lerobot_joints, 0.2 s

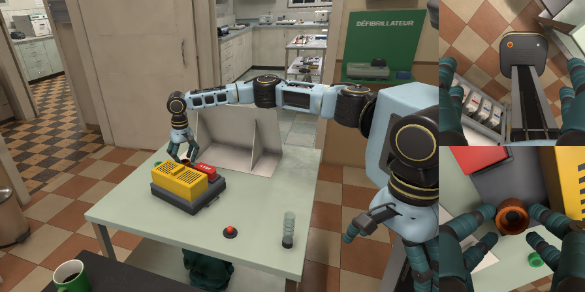R joints 91 70 -99 50 95 -84 -29, 466 -617 93, 0 0 -100, 99 15 0, 33, tips 19 -24 131, 19 24 131, -19 25 131, -19 -24 131. L joints 112 44 -87 126 -66 95 -6, 331 107 248, 0 0 -100, 0 -100 0, 112, tips 19 66 131, 19 -66 131, -19 -66 131, -19 66 131. Torso joints 707. Base. Camera 680 292 632, -32 -82 -47, -92 39 -5
{"right_j1.pos": 91.4, "right_j2.pos": 70.2, "right_j3.pos": -99.3, "right_j4.pos": 50.5, "right_j5.pos": 95.1, "right_j6.pos": -84.1, "right_j7.pos": -28.6, "right_grip.pos": 29, "right_thumb_x.pos": 19.0, "right_thumb_y.pos": -24.5, "right_thumb_z.pos": 130.8, "right_index_x.pos": 18.6, "right_index_y.pos": 24.3, "right_index_z.pos": 131.1, "right_middle_x.pos": -18.6, "right_middle_y.pos": 24.5, "right_middle_z.pos": 131.0, "right_ring_x.pos": -18.6, "right_ring_y.pos": -24.4, "right_ring_z.pos": 130.9, "left_j1.pos": 112.1, "left_j2.pos": 43.8, "left_j3.pos": -86.6, "left_j4.pos": 126.0, "left_j5.pos": -66.1, "left_j6.pos": 95.4, "left_j7.pos": -6.1, "left_grip.pos": 100, "left_thumb_x.pos": 18.6, "left_thumb_y.pos": 66.1, "left_thumb_z.pos": 131.0, "left_index_x.pos": 18.6, "left_index_y.pos": -66.0, "left_index_z.pos": 131.1, "left_middle_x.pos": -18.6, "left_middle_y.pos": -66.0, "left_middle_z.pos": 131.1, "left_ring_x.pos": -18.6, "left_ring_y.pos": 66.1, "left_ring_z.pos": 131.0, "t1.pos": 707.0, "forward.pos": 0.0, "left.pos": 0.0, "turn_left.pos": 0.0}

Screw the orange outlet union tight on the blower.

{"right_j1.pos": 91.3, "right_j2.pos": 70.5, "right_j3.pos": -99.2, "right_j4.pos": 50.9, "right_j5.pos": 95.1, "right_j6.pos": -83.9, "right_j7.pos": -64.0, "right_grip.pos": 29, "right_thumb_x.pos": 18.3, "right_thumb_y.pos": -25.0, "right_thumb_z.pos": 130.7, "right_index_x.pos": 18.6, "right_index_y.pos": 24.3, "right_index_z.pos": 131.1, "right_middle_x.pos": -18.6, "right_middle_y.pos": 24.2, "right_middle_z.pos": 130.9, "right_ring_x.pos": -18.6, "right_ring_y.pos": -24.3, "right_ring_z.pos": 130.9, "left_j1.pos": 111.9, "left_j2.pos": 43.8, "left_j3.pos": -86.7, "left_j4.pos": 126.2, "left_j5.pos": -66.3, "left_j6.pos": 95.2, "left_j7.pos": -6.0, "left_grip.pos": 100, "left_thumb_x.pos": 18.6, "left_thumb_y.pos": 66.1, "left_thumb_z.pos": 131.0, "left_index_x.pos": 18.6, "left_index_y.pos": -66.0, "left_index_z.pos": 131.1, "left_middle_x.pos": -18.6, "left_middle_y.pos": -66.0, "left_middle_z.pos": 131.1, "left_ring_x.pos": -18.6, "left_ring_y.pos": 66.1, "left_ring_z.pos": 131.0, "t1.pos": 708.8, "forward.pos": 0.0, "left.pos": 0.0, "turn_left.pos": 0.0}
